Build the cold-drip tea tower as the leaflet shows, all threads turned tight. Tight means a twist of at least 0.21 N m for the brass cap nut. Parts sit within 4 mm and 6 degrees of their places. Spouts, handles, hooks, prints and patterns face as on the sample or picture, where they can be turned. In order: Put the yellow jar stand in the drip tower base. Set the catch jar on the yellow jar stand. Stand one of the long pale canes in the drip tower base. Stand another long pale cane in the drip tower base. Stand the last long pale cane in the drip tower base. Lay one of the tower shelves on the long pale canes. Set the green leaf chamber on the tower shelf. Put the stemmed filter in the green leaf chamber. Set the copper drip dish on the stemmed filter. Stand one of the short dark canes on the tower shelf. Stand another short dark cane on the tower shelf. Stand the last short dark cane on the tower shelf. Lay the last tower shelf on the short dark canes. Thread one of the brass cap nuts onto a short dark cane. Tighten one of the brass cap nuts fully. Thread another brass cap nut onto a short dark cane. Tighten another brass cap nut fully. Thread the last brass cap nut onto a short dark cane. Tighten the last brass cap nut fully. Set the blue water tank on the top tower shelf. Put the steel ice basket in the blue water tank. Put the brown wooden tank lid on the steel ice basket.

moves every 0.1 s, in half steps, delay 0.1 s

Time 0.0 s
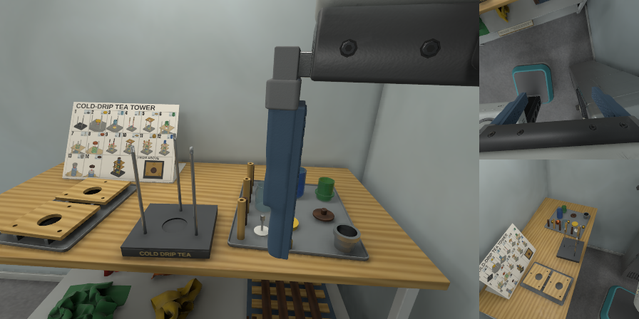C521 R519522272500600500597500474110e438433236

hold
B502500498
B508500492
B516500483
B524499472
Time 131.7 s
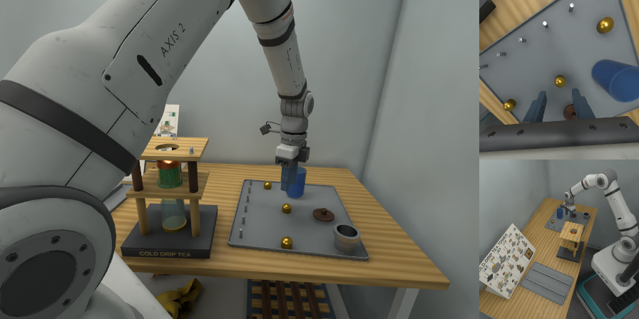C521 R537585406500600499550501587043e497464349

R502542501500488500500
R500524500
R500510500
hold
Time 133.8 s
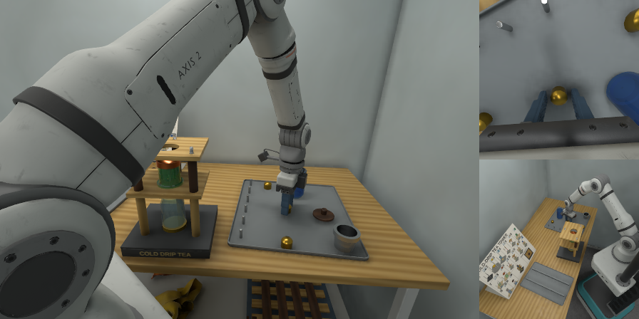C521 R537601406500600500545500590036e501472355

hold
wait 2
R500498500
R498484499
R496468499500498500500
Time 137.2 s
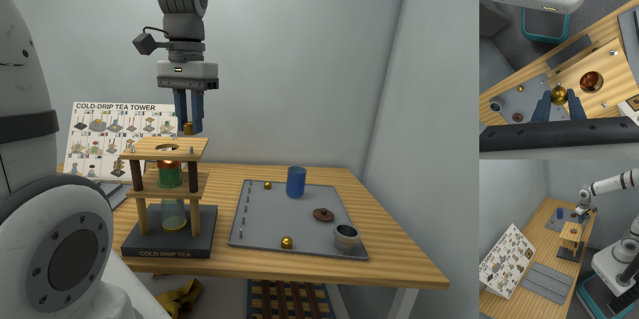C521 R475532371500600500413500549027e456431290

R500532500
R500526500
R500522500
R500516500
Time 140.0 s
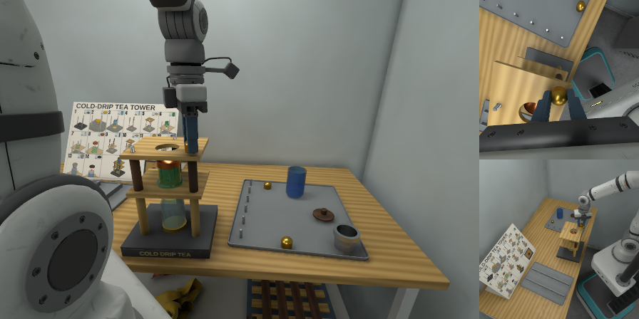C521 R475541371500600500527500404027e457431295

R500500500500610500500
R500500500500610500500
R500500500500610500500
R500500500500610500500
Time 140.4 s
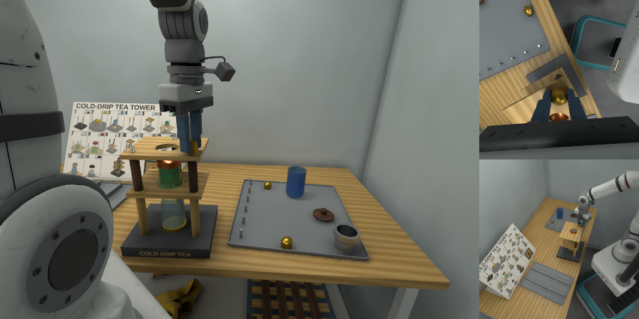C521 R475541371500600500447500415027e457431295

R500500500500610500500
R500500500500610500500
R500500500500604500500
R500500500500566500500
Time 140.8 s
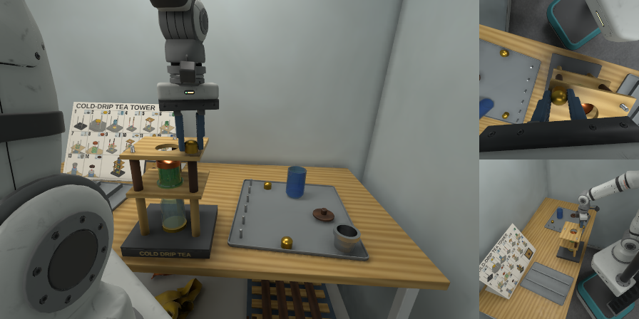C521 R475541371500600500402500481027e457431295

hold
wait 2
R500500500500500500510
R500500500500500500509
hold
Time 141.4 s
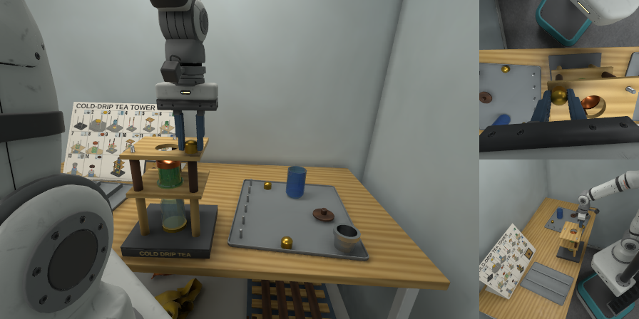C521 R475541371500600500400500500027e457431295

hold
hold
hold
R500500500500476500500
R500500500500432500500
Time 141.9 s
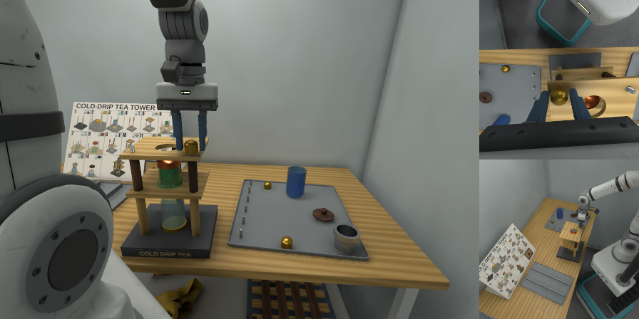C521 R475541371500600500400500500036e457431295

R500500500500400500500
R498500499500390500500
R498500499500388500500
R500500500500388500500
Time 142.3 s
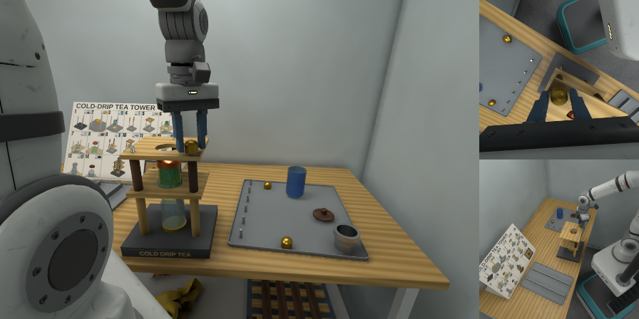C521 R474541371500600500420500440036e457431295

R500500500500388500500
R501500498500390500500
R501500498500390500500
R502498501500388500500
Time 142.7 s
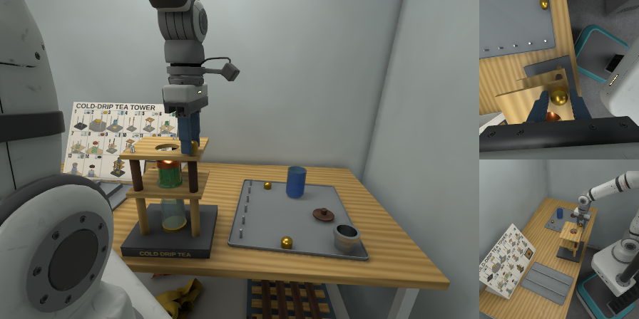C521 R474541371500600500491500400036e457431295

R502500501500388500500
R500500500498390499500
R500500500498390499500
R500500500500388500500
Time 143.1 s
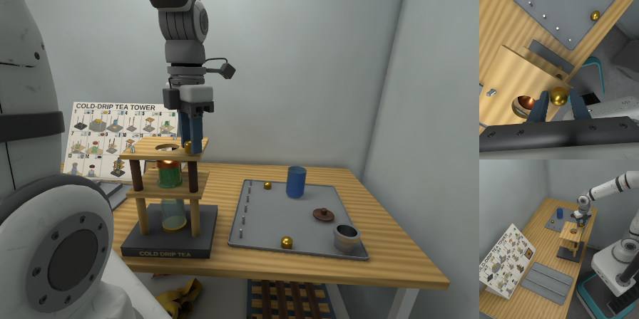C521 R475541371500600500568500426036e457431295

R500500500500388500500
R500498500500388500500
R500500500500388500500
R502500501500390500500
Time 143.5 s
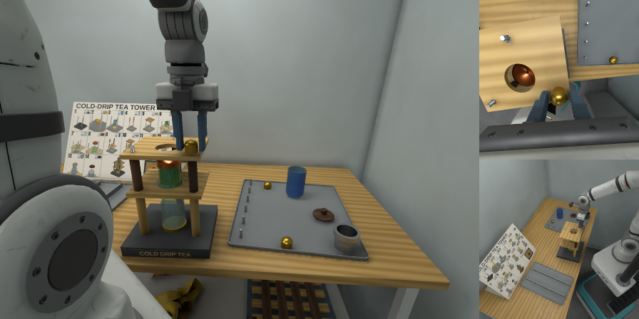C521 R475541371500600500600500501036e457431295

R500500500500390500500
R500500500500390500500
R500500500500388500500
R500500500500388500500
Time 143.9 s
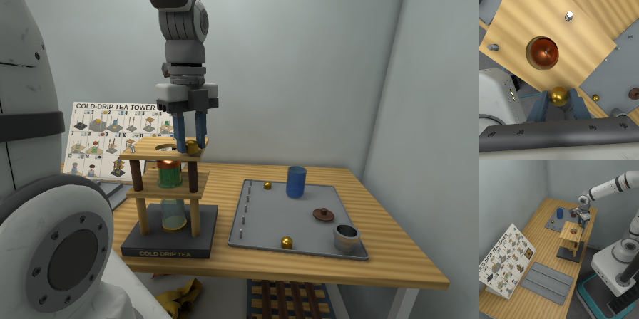C521 R475541371500600500567500574036e457431295

R500500500500388500500
R500498500500390500500
R500498500500390500500
R500500500500388500500
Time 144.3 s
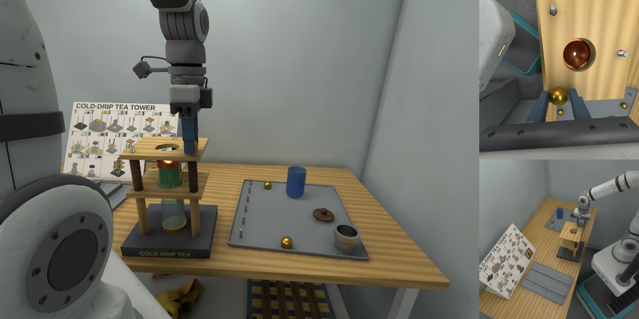C521 R475541371500600500490500599036e457431295

R499500502500388500500
R499500502500390500500
R500500500500414500500
R499500497500458500500
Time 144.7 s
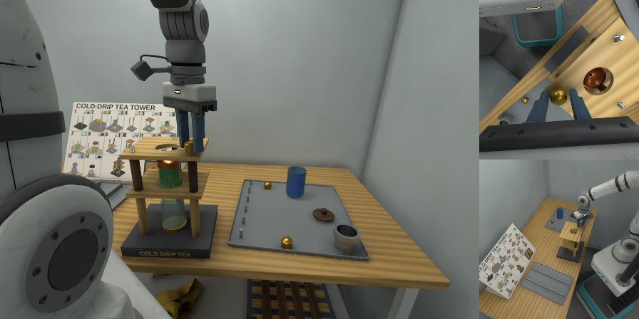C521 R475541371500600499420500560036e457431296

hold
R500500500
hold
R500500500500500500464
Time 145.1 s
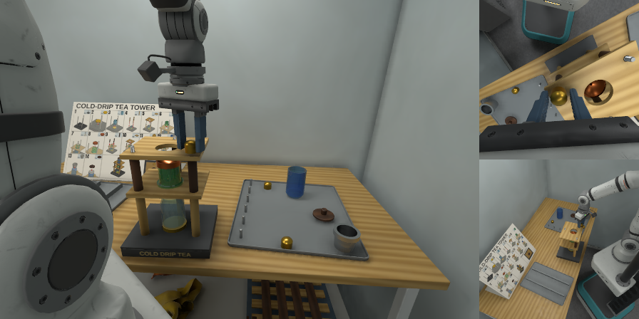C521 R475541371500600499410500544036e457431295

hold
hold
hold
R499500502500524500500
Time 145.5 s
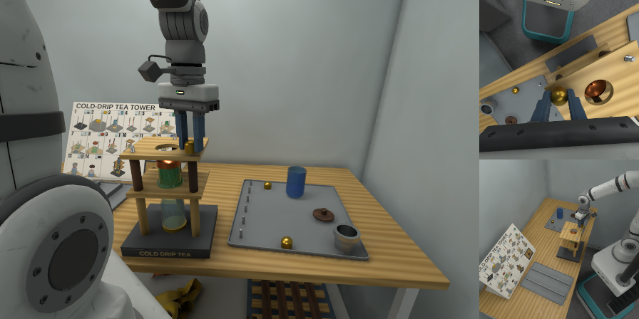C521 R475541371500600499410500544027e457431295

R499500502500570500500
R499500502501600498500
R499500502501610498500
R499500502500612500500
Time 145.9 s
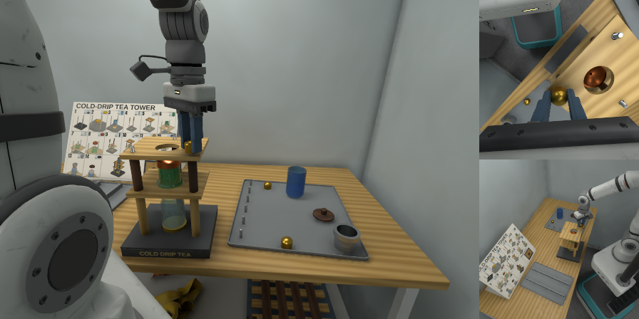C521 R475541371500600499445501583027e457431295

R499500502500614500500
R499500502500614500500
R499500502500612500500
R500500500501612498500
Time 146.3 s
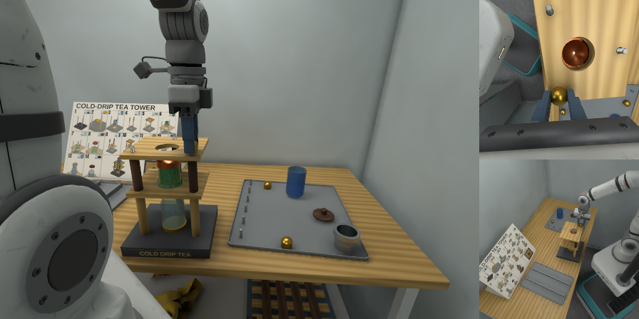C521 R475541371500600499515501599027e457431296

R500500500501612498500
R500500500500612500500
R500500500502612501500
R500500500502612501500
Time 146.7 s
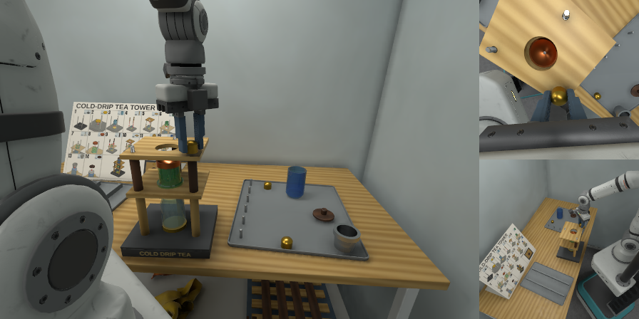C521 R475541371500600499583500556027e457431295

R500500500500612500500
R500500500500610500500
R500500500500610500500
R500500500500612500500
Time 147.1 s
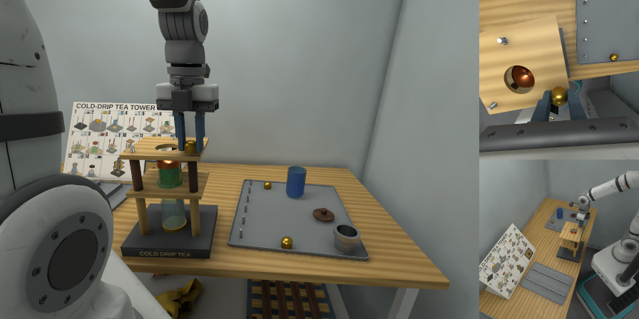C521 R475541371500600500597500476027e457431295

R500500500500612500500
R500500500500612500500
R500500500500612500500
R500500500500610500500
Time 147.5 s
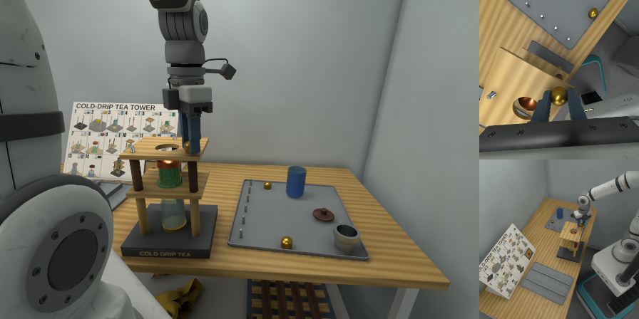C521 R475542371500600500547500412027e457431295

R500500500500610500500
R500500500500612500500
R500500500500612500500
R500500500500612500500
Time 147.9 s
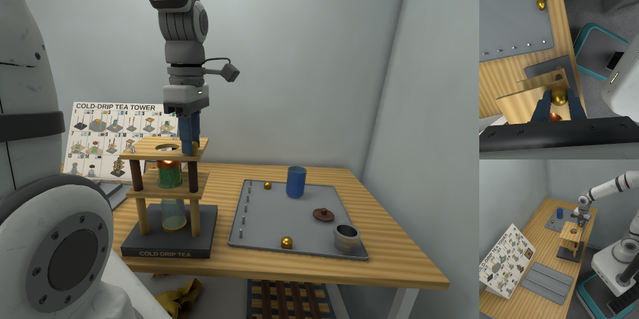C521 R475542371500600500467500406027e457431295

R500500500500612500500
R500500500500610500500
R500500500500610500500
R500500500500586500500
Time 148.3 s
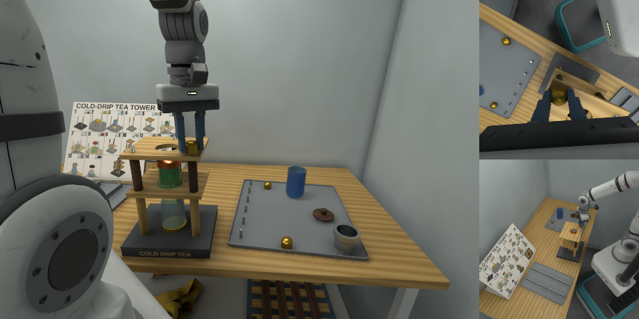C521 R475542371500600500408500461027e457431295

R500500500500542500500
R499500502500512500500
hold
hold
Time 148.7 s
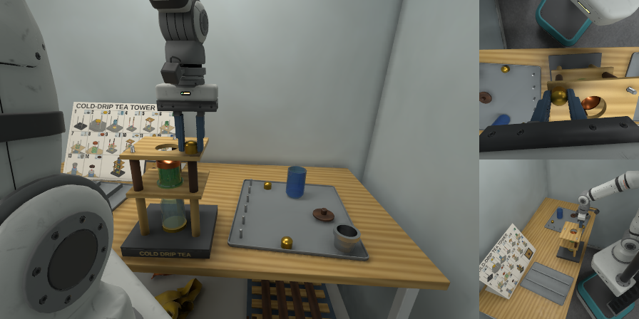C521 R475542371500600500400500500027e457431296

R499500502500500500510
R499500502500500500509
hold
hold
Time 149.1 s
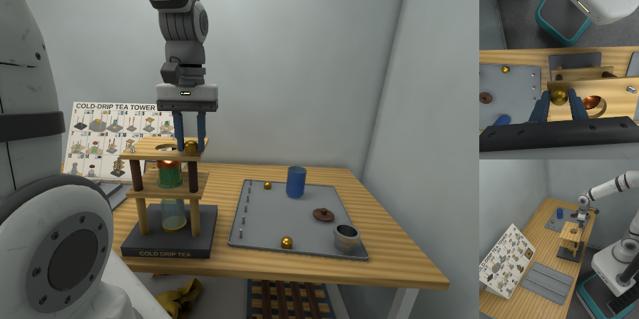C521 R475542371500600500400500500036e457431296

R501498498500474500500
R501498498500430500500
R500500500500400500500
R500500500500390500500
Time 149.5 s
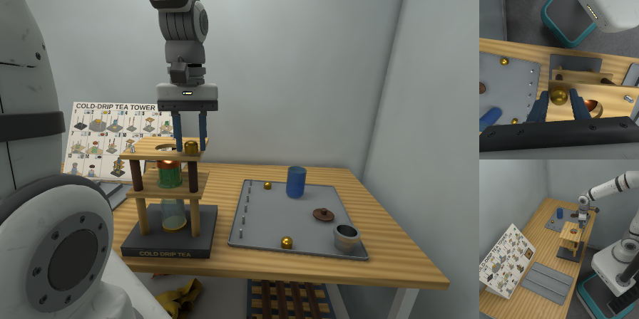C521 R475541371500600500403500476036e457431295

R500500500500388500500
R499500497500388500500
R501500498500390500500
R500500500500390500500
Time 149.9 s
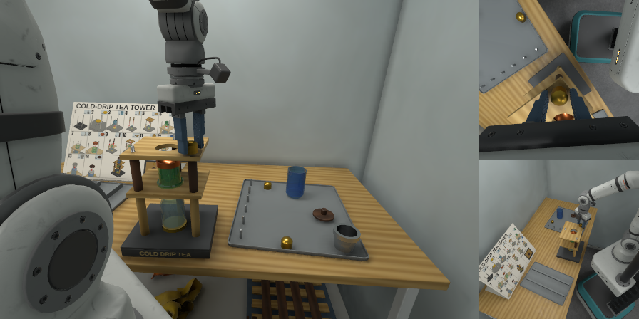C521 R475542371500600500452500412036e457431295

R500500500500388500500
R500500500500388500500
R500500500500390500500
R500500500498390499500
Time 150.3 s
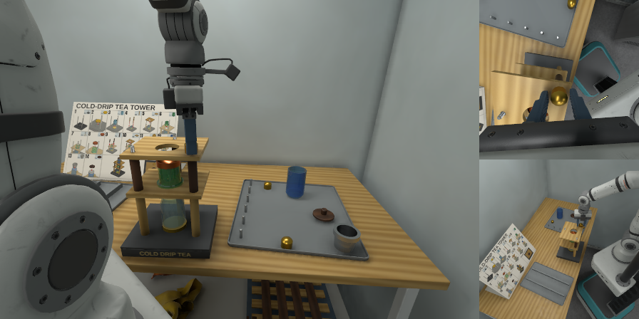C521 R475542371500600500542500409036e457431295

R500500500498388499500
R502498501500388500500
R502498501500390500500
R500500500500390500500
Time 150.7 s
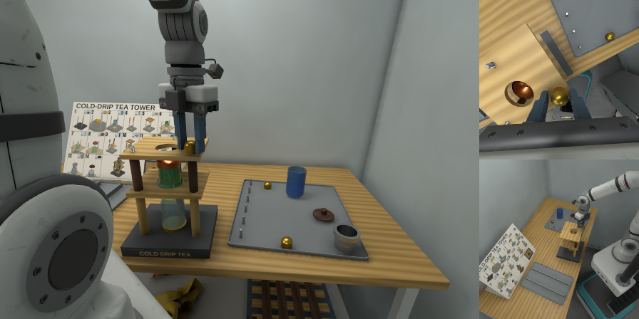C521 R475542371500600500592500460036e457431295

R500500500500388500500
R500500500500388500500
R500500500500388500500
R500500500500390500500
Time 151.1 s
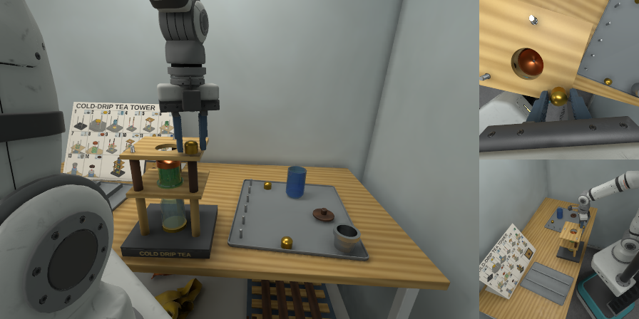C521 R475542371500600500591500541036e457431295

R500500500500390500500
R500500500500388500500
R500500500500388500500
R500500500500390500500
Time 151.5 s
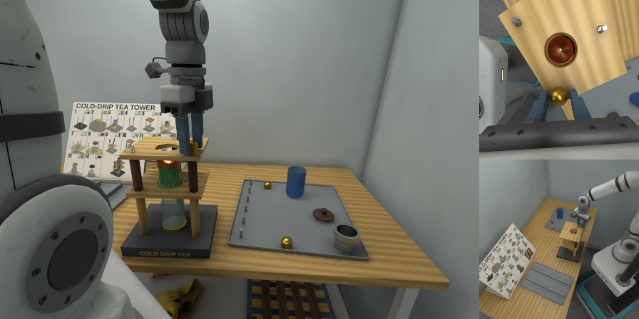C521 R475542371500600500531500595036e457431296

R500500500500390500500
R500498500501388498500
R500498500501388498500
R498500499500388500500
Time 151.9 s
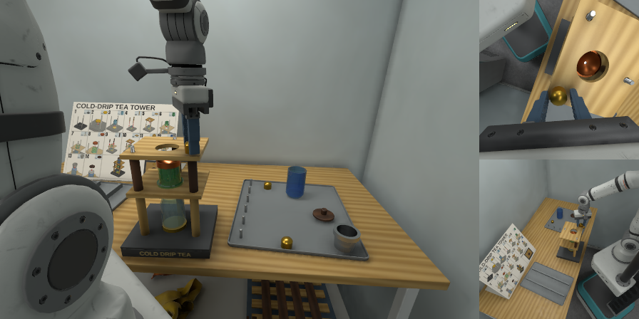C521 R475542371500600500451500587036e457431295

R500500500500414500500
R500500500500458500500
hold
hold
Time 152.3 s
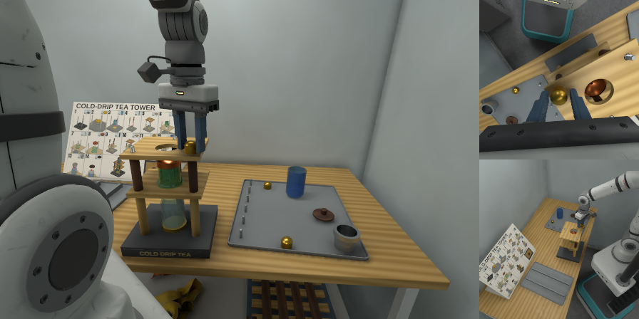C521 R475542371500600500410500544036e457431295

hold
R500500500500500500464
hold
hold
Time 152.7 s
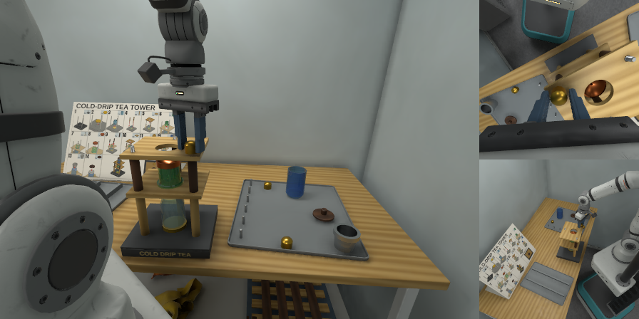C521 R475542371500600500410500543029e457431295

hold
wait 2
R499500502500526500500
R499500502500570500500
R499500502500600500500
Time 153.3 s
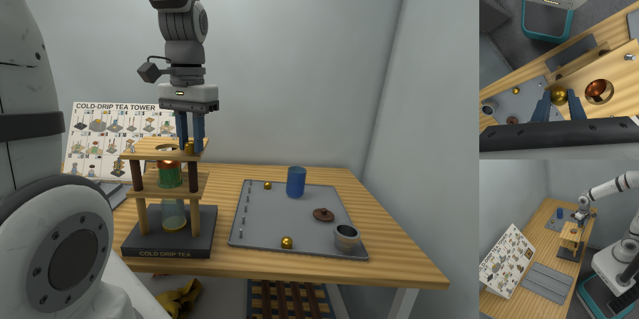C521 R475542371500600500413500550027e457431295

R499500502500610500500
R499500502500612500500
R499500502500614500500
R499500502500614500500
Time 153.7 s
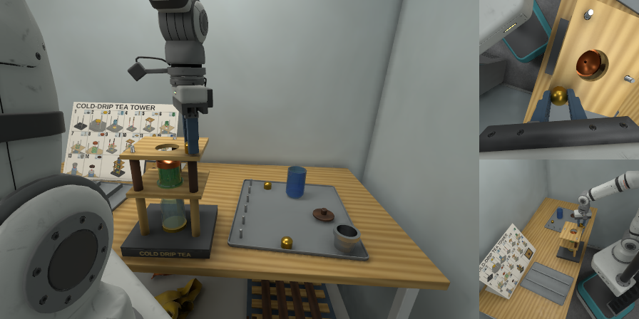C521 R475542371500600500473501596027e457431296

R499500502500612500500
R499500502500612500500
R499500502500612500500
R499500502500612500500
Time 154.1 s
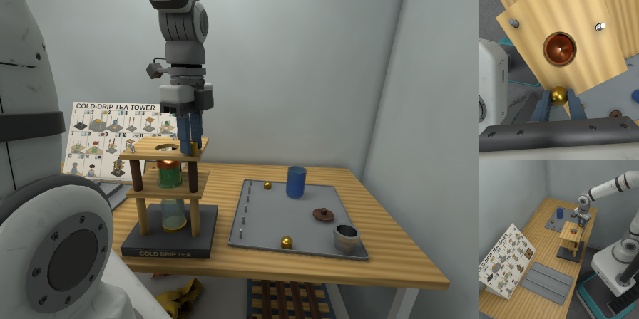C521 R475542371500600499553500585027e457431296

R499500502500614500500
R499500502501614498500
R499500502501612498500
R499500502503612499500
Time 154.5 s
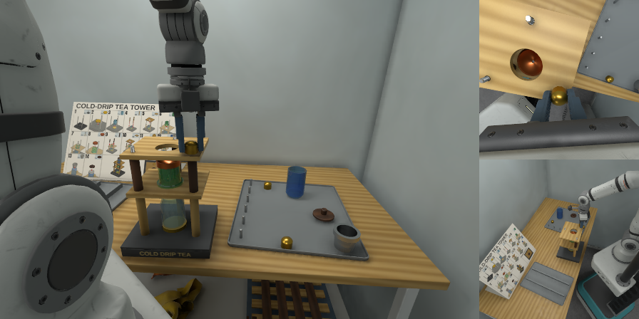C521 R475542371500600499598500517027e457431296

R499500502503612499500
R500500500500612500500
R500500500500612500500
R500500500500612500500
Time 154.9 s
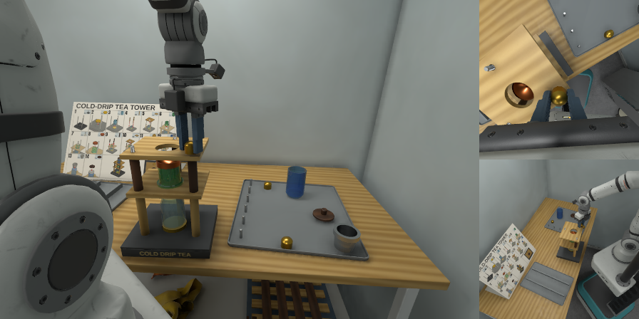C521 R475542371500600500579499439027e457431295

R500500500500612500500
R500500500500612500500
R500500500500610500500
R500500500500610500500
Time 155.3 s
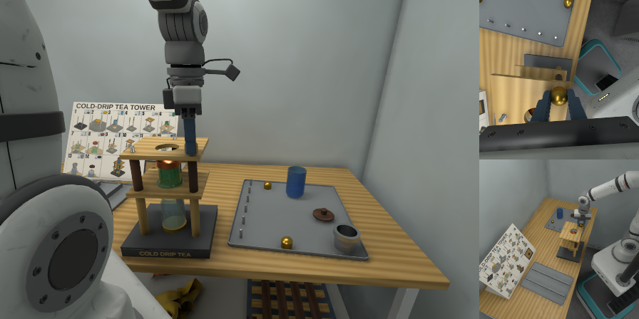C521 R474542371500600499507499400027e457431296

R500500500500612500500
R500500500500612500500
R500500500500612500500
R500500500501612498500
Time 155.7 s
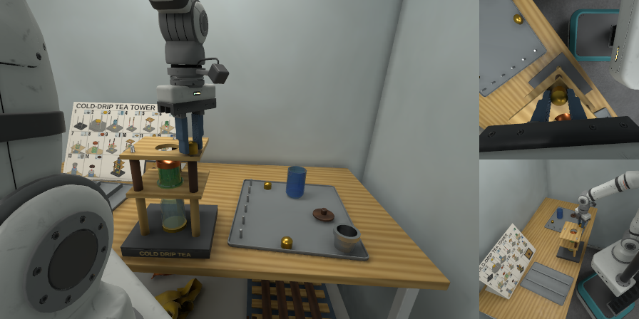C521 R475542371500600499431500427027e457431296

R500500500501610498500
R500500500500586500500
R500500500500542500500
hold
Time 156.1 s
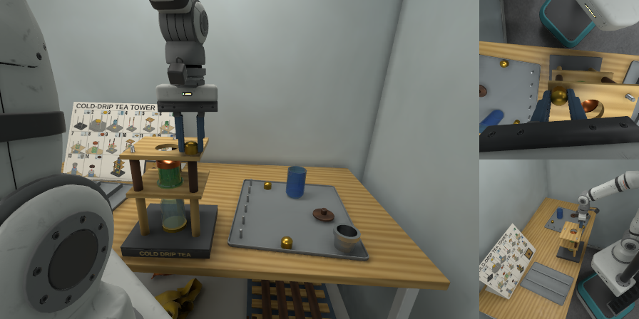C521 R475542371500600499400500495027e457431296

hold
R499500502500500500510
R499500502500500500509
hold
hold
